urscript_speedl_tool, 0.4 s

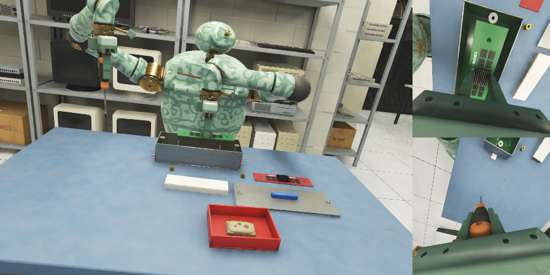R -314 189 947, 0 100 -1, 60 -1 -80, 31. L 42 352 950, 1 100 1, 0 1 -100, 31. Base. Camera 463, 4 36 93, 99 -12 0

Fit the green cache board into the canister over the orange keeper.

speedl(in_tool([0.000, 0.000, 0.000, 0.00, 0.00, 0.00]), a=5) # right
rq_move(255) # right
speedl(in_tool([-0.039, -0.004, 0.055, 0.00, 0.01, 0.01]), a=5) # left
rq_move(196) # left
set_base([0.000, 0.000, 0.000])
